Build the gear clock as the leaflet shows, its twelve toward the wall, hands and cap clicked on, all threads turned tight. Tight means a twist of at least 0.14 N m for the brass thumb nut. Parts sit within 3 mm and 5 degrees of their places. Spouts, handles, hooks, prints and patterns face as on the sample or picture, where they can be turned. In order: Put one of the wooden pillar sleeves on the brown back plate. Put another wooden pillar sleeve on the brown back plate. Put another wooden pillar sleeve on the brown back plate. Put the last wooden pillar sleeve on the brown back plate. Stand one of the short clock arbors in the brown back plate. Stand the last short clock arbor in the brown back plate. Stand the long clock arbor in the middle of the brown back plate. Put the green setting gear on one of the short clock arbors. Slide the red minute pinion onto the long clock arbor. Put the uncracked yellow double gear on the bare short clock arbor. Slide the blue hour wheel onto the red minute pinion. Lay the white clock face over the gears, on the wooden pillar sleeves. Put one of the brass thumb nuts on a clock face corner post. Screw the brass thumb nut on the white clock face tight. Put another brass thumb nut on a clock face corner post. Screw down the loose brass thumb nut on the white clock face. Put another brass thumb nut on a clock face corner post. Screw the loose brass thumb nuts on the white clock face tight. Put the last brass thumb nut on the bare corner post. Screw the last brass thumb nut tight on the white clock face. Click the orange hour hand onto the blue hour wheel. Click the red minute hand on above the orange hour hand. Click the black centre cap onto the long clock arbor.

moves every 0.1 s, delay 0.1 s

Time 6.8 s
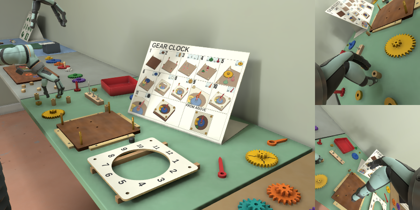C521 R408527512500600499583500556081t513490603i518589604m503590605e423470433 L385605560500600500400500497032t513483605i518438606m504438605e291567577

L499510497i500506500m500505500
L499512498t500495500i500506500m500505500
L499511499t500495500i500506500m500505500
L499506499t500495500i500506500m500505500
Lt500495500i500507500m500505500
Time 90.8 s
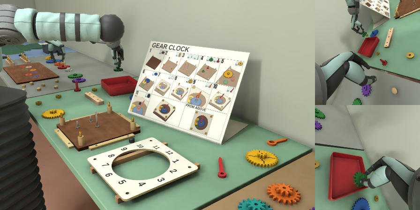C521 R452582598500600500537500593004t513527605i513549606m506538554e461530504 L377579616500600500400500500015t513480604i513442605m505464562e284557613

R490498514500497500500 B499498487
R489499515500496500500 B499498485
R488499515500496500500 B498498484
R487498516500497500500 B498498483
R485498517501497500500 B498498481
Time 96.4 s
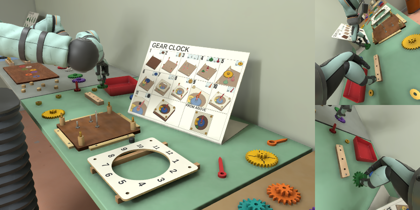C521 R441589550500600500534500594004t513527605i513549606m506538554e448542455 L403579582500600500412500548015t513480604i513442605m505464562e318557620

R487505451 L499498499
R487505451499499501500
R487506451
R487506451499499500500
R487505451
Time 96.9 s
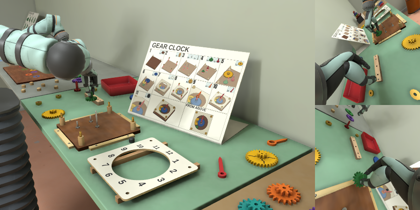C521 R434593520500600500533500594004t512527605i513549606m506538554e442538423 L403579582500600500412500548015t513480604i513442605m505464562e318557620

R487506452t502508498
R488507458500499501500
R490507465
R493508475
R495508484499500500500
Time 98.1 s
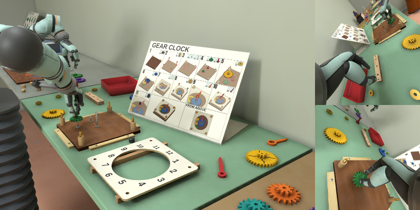C521 R428600494500600500532500595004t513527605i513549606m506538554e431528404 L403579582500600500412500548015t513480604i513442605m505464562e318557620

R499499499
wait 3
R500499500501500500500
R500499500502500500500
R499499500
R499499500501500499500
hold
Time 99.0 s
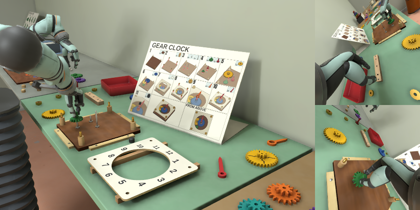C521 R428600494500600502532499595004t513527605i513549606m506538554e430528403 L403579582500600500412500548015t513480604i513442605m505464562e318557620

hold
R499500501 L498505509500499500500
R499500502 L496512519500498500500
R498500501 L495518527500498500500
R498501500 L494522532500497500500
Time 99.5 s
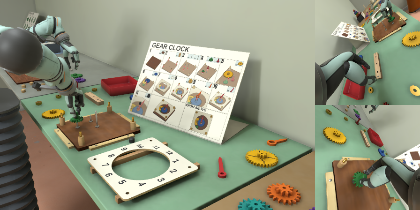C521 R428600495500600502532498595004t513527605i513549606m506538554e430529404 L402583588500600500411500546015t513480604i513442605m505464562e314559619

R499503500 L493524534500496500500
R499506500 L493523532500496500500
R499508500 L495520527500497500500
R499509500 L496518522501498500500
R500507499501500500500 L497515515
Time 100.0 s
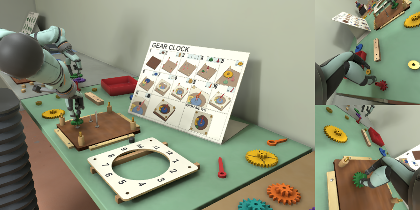C521 R428604495500600502532498595004t513527605i513549606m506538554e430533404 L399596605500600499409500541015t513480604i513442605m505464562e306563618

R499505499t500509497 L498511509
R499502500500500500500 L498506504
hold
hold
hold
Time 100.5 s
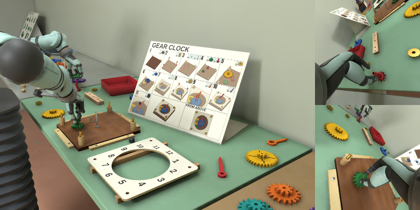C521 R428606495500600503532498595004t513527604i513549606m506538554e430534404 L398600608500600500408500540015t513480604i513442605m505464562e305564617

hold
hold
L500498499e502503497
hold
hold
hold
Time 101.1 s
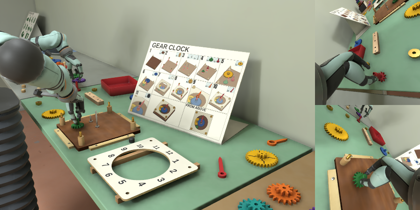C521 R428606495500600503532498595004t513527604i513549606m506538554e430534404 L398600608500600500408500540015t513480604i513442605m505464562e306565616

hold
Rt501504499i501496499 L499506499t500496500i500504500
Rt500501500i500501500 L498514499
Rt500499500 L498516500t500496500i500505500
Rt500498500i500501500 L499515500t500496500i500505500
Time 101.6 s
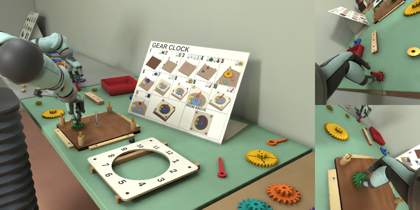C521 R428606495500600503532498595005t513526605i513550606m506538554e430534404 L398605608500600500408500540010t513477604i513445605m505464562e305567615

Rt500498500i500502500 L499509499i500505500
R500497499t500497500i499503500 Lt500496500i501505500
R503488496t500492500i499509500m500500502 L499499500t500496500i501505500
R508478491t500488500i499513499m500498504 Lt500496500i501505500
R518474483500502500500t500491500i500511499 Lt500499499i500502499
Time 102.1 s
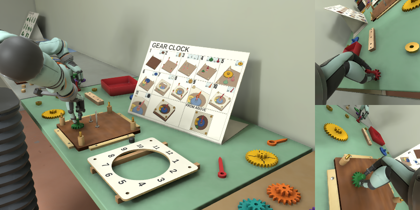C521 R429604494500600503532498595011t513522605i513554606m506538554e430532403 L398608608500600500408500540003t513472604i514451606m505464563e305569614

R527474475499504500500t500496500m500500502 Lt500495499i500505498m500500498
R531475471499505500500m499501505 Lt500494498i501506497m500500497
R533477470499505500500 Li501506498
R533478470500504500500 Lt500494498m500500497
R533478470500504500500m500500501 Lm500500497
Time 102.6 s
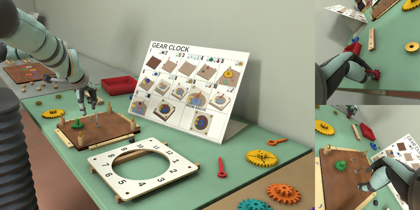C521 R444591481500600501538499592024t512514605i513565605m505537561e422509398 L398608608500600500408500540001t513472604i514452605m505464560e305569614

R533479470499505500500
R532480472499505500500i500499500 Lm500500497
R528482474499504500500
R524486477499503500500
R518493483500502500500
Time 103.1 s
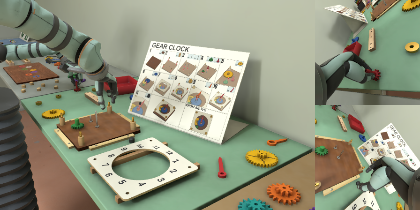C521 R463580466500600501546500589024t512514605i513565605m505537562e414498396 L398608608500600500408500540001t513471604i514452605m505463556e305569614

R511499488
R505500494
hold
hold
hold
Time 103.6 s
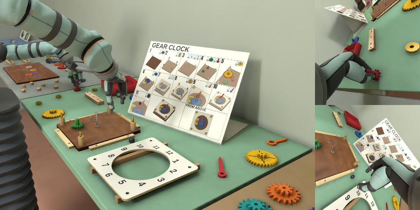C521 R469579461500600501548500588024t512514605i513565605m505537562e414498396 L398608608500600500408500540001t513471604i514452605m505464556e305569614

hold
L503491489
L508483477
L513483465
L516486456500501500500
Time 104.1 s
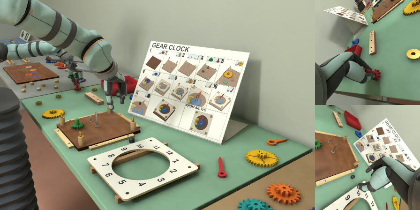C521 R469579461500600500548500588024t512514605i513565605m505537562e414498396 L401604601500600500408499540001t513471604i514452605m505464556e309568614

L518487452e529507492
L518488451499501500500e531508489
L518489451499502500500e533506487
L518489452e534504485
L517489452500501499500e535503483
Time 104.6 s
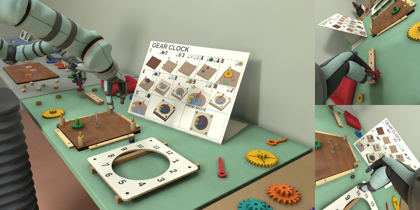C521 R469579461500600501548500588024t512514605i513565605m505537562e414498396 L412598575499600500409499542001t513471604i514452605m505464556e327571609

L517488451500501499500e536502481
L518489452e536500478
L518489452499501500500e536498476
L517489452499502500500e535497474
L517489453e534496471
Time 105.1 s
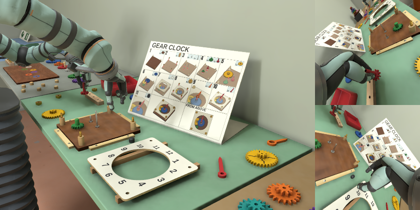C521 R469579461500600501548500588024t512514605i513565605m505537562e414498396 L422593550499600500410499544001t513471604i514452605m505464556e344571599

L517488452500501499500
L517488451500501499500e533485472
L517489452e533479473
L518489453499501499500e529481468
L517489453499502499500e526485462
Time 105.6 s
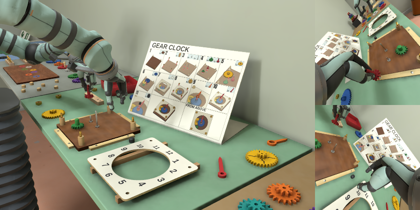C521 R469579461500600501548500588024t512514605i513565605m505537562e414498396 L434588523499600501411499545001t513471604i514452605m505464556e363564584

L517490453e523485460
L515494457500501499500e521480466
L512499463e518475474
L508505476e511480484
L504509489e505488492
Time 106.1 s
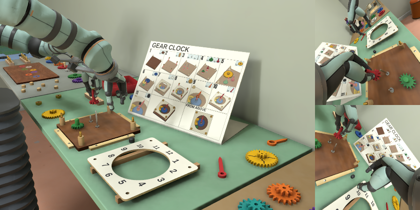C521 R469579461500600501548500588024t512514605i513565605m505537562e414498396 L444586497499600501412499548001t513471604i514452605m505464556e377551564

L501506497t502494499m500499499e502495497
L500501500
L499499501499500500500
hold
Lt499496499i500504499m500500501
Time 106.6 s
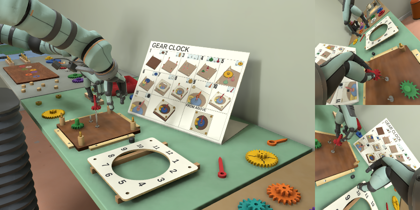C521 R469579461500600501548500588024t512514605i513565605m505537562e414498396 L445588496500600500412499548002t514471605i514452605m506463555e378550564

L499498500t499497499
L499499500500503500500m500501502e501496500
L498499501500507500500e503491503
L498500501500510500500e503489505
L498500501500511500500e504488504
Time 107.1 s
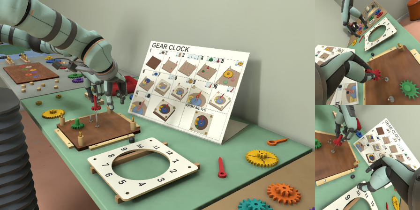C521 R469579461500600501548500588024t512514605i513565605m505537562e414498396 L445589495499600500415499552002t514472605i513452605m506463556e378548565

L498500501499509500500e503489503
L498500501
L498503500500501500500e501496499
L498508500e502497498
L498513500e501499497
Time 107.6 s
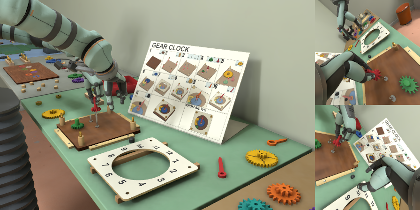C521 R469579461500600501548500588024t512514605i513565605m505537562e414498396 L445591496499600500422500562002t514472605i513452605m506464557e379543567

L498519500e501500496
L498521500e501500495
L498519500e501499495
L499514500e501498495
L499511501e501499495
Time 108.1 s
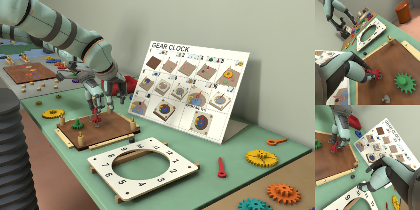C521 R469579461500600501548500588024t512514605i513565605m505537562e414498396 L445602495499600500422499562002t514472605i513452605m506464557e380543565

L498506501e501500496
hold
L498499500
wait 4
L498498501
hold
hold
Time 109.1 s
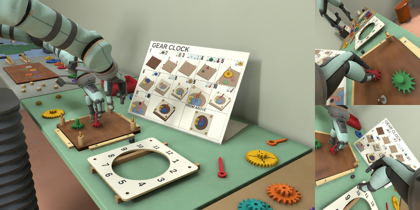C521 R469579461500600501548500588024t512514605i513565605m505537562e414498396 L445605496499600500422499562002t514472605i513452605m506464557e380543565

hold
L498499501t499498499i500502499
L498500501t500501500i500501500
Li500499500
Lt500502500i500498500
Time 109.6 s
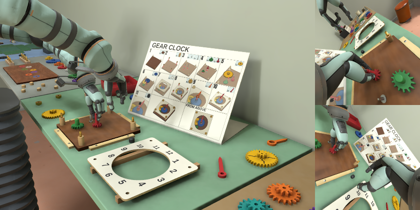C521 R469579461500600501548500588024t512514605i513565605m505537562e414498396 L445605496499600500422499562003t513473604i513451606m506463557e380543565

Lt500502500i500498500
R497499502 L499496500t500503500i499497500
R491502512500497500500 L499483500t500508500i499491500m500500502e503486501
R484505522500494500500 L498471504t500510500i500488500e505477506
R477507532500491500500 L498467518500499500500
R472509539500490500500 L499468533500497500500i500495500m500500502
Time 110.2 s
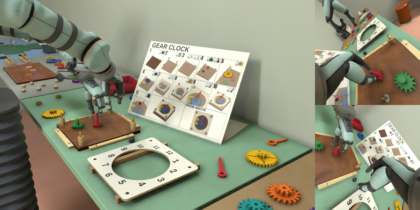C521 R464581467499600501542500591024t512514605i513564605m505537562e417501397 L445597497499600500422500562017t513482605i513440606m506464558e381535569

R470510542500489499500 L500474543500496500500m500500504
R470511541500489499500 L500479547500495500500
R469511540500489500500e523526513 L500481548500495500500
R468510539500489500500 L500482548500495500500
R467510538500489500500 L500483547500495500500
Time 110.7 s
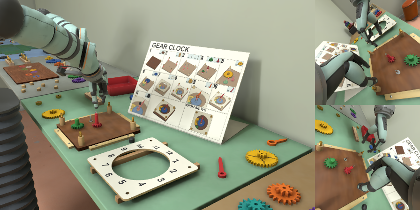C521 R448588489500600500522500598024t512514605i513564605m505537562e429515403 L445584522500600500416500555021t513484604i513438606m506464562e374527589

R466511536500489500500 L500484546500495500500
R464510535500489500500 L500486542500495500500
R463510534501489500500 L500490536500496500500
R462511532501489500500 L500496527
R460510530500489500500 L499500517
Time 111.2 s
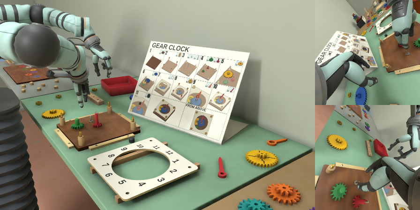C521 R430594507500600500503500600024t512514605i513564605m505537562e437530413 L445578543500600499412501548021t513484604i513438606m506464562e367524600

R459510529500489500500 L499501508
R459510529500489500500
R459510528500488500500
R460510527500487500500 L498498500
R465510524500489500500
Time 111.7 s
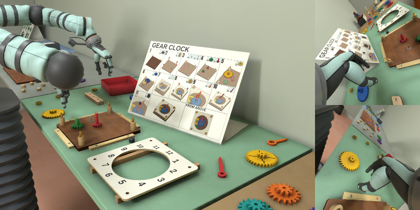C521 R408601522500600500481500598024t512514605i513564605m505537562e443548434 L445579548500600500412500548021t513484604i513438606m506464562e365525602

R471510519500493500500
R479510513
R486509508501499501500
R493505504
R497501501
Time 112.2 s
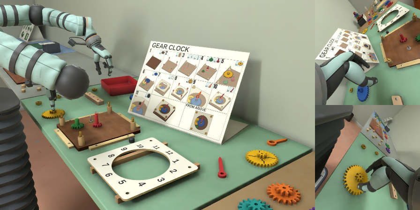C521 R394607532500600500469500595024t512514605i513564605m505537562e441559448 L445579548500600500412500548021t513484604i513438606m506464562e365525602

hold
hold
R500502500500500499500t500503500i500497500
R500506500t500506500i500495500
R499507499
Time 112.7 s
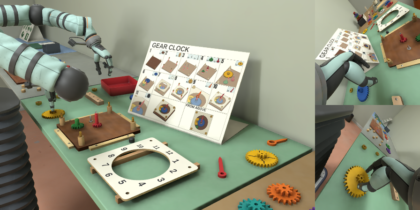C521 R394609532500600500469500595022t513515605i513563605m505537562e440561448 L445579548500600500412500548021t513484604i513438606m506464562e365525602

R499506499t500505500i500495500
R499504500t500505500i500495500
Rt500505500i500495500
Rt500505500i500495500
Rt500501500i500499500
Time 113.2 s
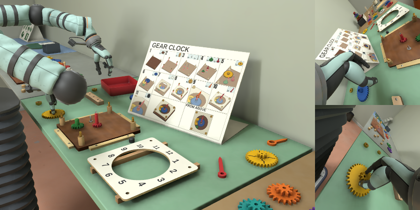C521 R394612532500600500469500595012t513522605i513557606m505537562e439562448 L445579548500600500412500548021t513484604i513438606m506464562e365525602

Rt500505499i500495499m500500499
Rt501508497i501492497m500500497
Ri501492498
Rt500506499m500500497
Rt500505499i500496499m500500497
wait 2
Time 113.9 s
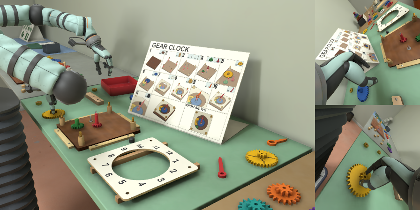C521 R394612532500600500469500595010t513524605i513555605m505537558e439562448 L445579548500600500412500548021t513484604i513438606m506464562e365525602

hold
hold
hold
R499484500
R501469500
R506461501500502500500
